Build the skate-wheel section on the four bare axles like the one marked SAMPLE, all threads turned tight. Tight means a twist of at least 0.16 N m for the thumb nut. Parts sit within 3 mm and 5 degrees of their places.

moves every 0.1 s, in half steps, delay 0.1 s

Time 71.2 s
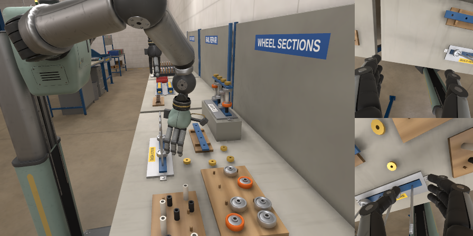C521 R497595419487599505469501405057t500462645i523536646m500537646r477536646e479485354 L470547556500600500517500401126t500576645i523426647m500426647r477426647e407457593

R501502392495532491500
R499504392495530491500
R499504392495528491500
R498506393494528493500
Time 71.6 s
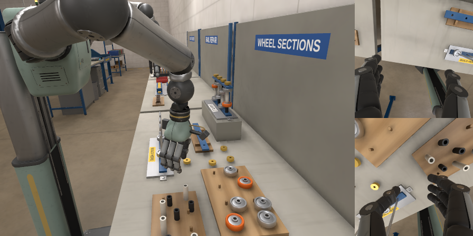C521 R497595395494600505447501415057t500462645i523536646m500537646r477536646e463490336 L470546556500600500517500401126t500576645i523426647m500426647r477426647e407457593

R496508394492526493500
R494508394492524493500
R490508392495522496500
R488510393498520499500
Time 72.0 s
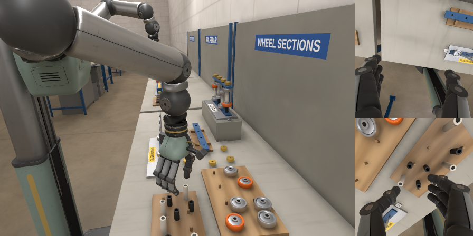C521 R497597372500600501432500427057t500462645i523536646m500537646r477536646e446495324 L470546556500600500517500401126t500576645i523426647m500426647r477426647e408457593

R483516398498518499500
R477520402498516499500
R474520422500512500500
R474516446500506500500
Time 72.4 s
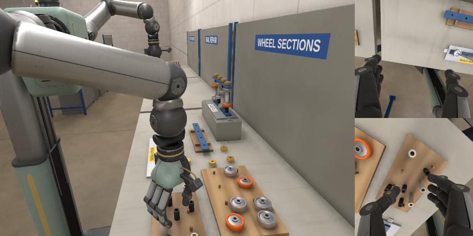C521 R493601350500600501423500436057t500462645i523536646m500537646r477536646e432500319 L470546556500600500517500401126t500576645i523426647m500426647r477426647e408457593

R483508473498502499500
R492502493
hold
hold
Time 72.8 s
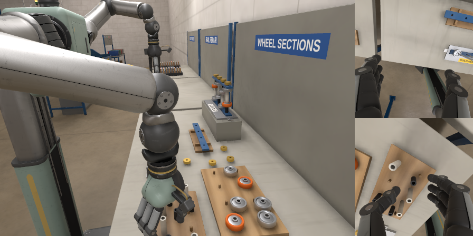C521 R491603344500600500422500437057t500462645i523536646m500537646r477536646e429501318 L470546556500600500517500401126t500576645i523426647m500426647r477426647e408457593

hold
hold
R497502501t500503500i500497500m500497500r500497500
R498510504t500507500i500493500m500493500r500493500
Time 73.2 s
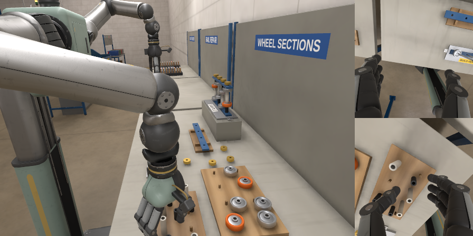C521 R491603345500600500422500437057t500462645i523536646m500536646r477536646e429501318 L470546556500600500517500401126t500576645i523426647m500426647r477426647e408457593

R500522504t500510500i500490500m500490500r500490500
R500532504t500512500i500488500m500489500r500488500
R498532504t500512500i500488500m500489500r500488500
R497526501t500512500i500488500m500489500r500488500
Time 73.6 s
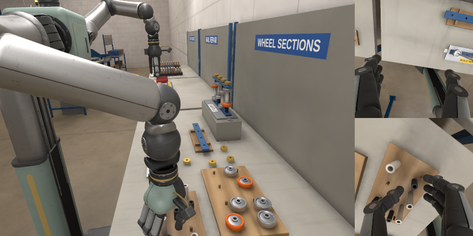C521 R491610345500600500422500437034t500473645i523524647m500525646r477524647e433501319 L470546556500600500517500401126t500576645i523426647m500426647r477426647e408457593

R496518500i500493500r500493500
R497508501t500509497i500496499m500496499r500496499
Rt500501500i500499500m500500501r500499500
Rt500502500i500497500m500497500r500497500
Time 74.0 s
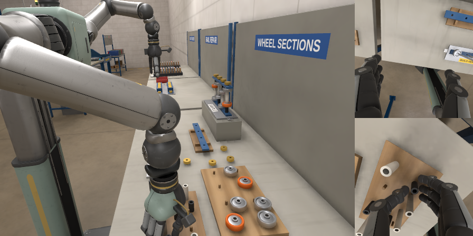C521 R491613345500600500422500437018t500482644i523517646m500518646r477517646e434501319 L470546556500600500517500401126t500576645i523426647m500426647r477426647e408457593

Rt500502501
Rt500508497i500495498m500495498r500496498
R498494499t500520491i500489496m500489496r500489496
R498490499t500499501i500500501m500501501r500500501
R497478501t500501500i500500501m500496499r500500501
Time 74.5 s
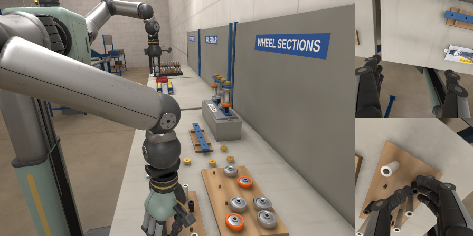C521 R491612345500600500422500437010t500489642i523510644m500516646r477510644e433501319 L470546556500600500517500401126t500576645i523426647m500426647r477426647e408457593

R497460503t500505499i500499500m500490497r500499500
R498436516500498500500t500509496i500496498
R500416537500492500500t500508498i500497499
R500414558500486500500t500504499m500494498r500499500
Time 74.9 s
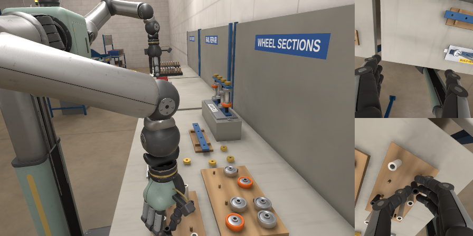C521 R491601348500600500423501436010t500488643i523509645m500516647r477509645e430500318 L470546556500600500517500401126t500576645i523426647m500426647r477426647e408457593

R499426575500480500500t500501500i500502501m500495499r500501501
R501438587499476502500t500499500i500503501r500503501
R503446594499474502500t500499500m500496499r500503501
R502454596500472500500t500499501i500503501
